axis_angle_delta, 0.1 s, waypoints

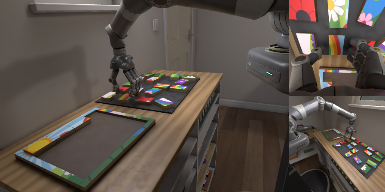R 634 -289 65, -3 1 -100, -92 39 4, 73, tips 0 -49 176, 30 47 178, 0 47 178, -30 47 178. Base. Camera 448 625 385, 10 -93 -36, -99 -7 -8

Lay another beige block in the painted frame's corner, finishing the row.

position: 0.1 0.0 -0.7; rotation: -0.22 0.03 0.97 0.1; gripper: 6.4; thumb: 0.0 0.4 0.0; index: 0.0 -0.5 0.0; middle: 0.0 -0.4 0.0; ring: 0.0 -0.5 0.0
base: 0.0 0.0 -0.1
